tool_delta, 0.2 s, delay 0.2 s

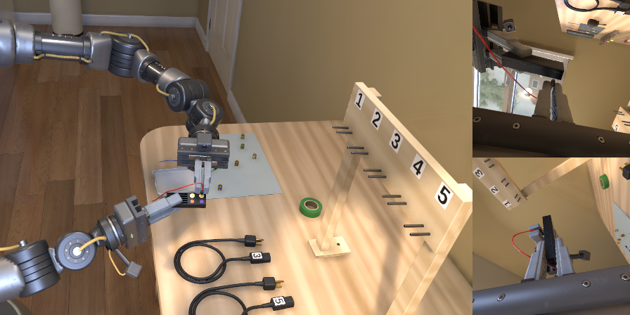R -50 643 696, 82 -17 55, 0 96 29, 14. L 2 609 715, 4 16 -99, 100 -1 4, 5. Camera 851, 7 59 80, 99 -12 0

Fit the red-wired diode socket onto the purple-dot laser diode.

R500500500501500500486 L509500499499500499495
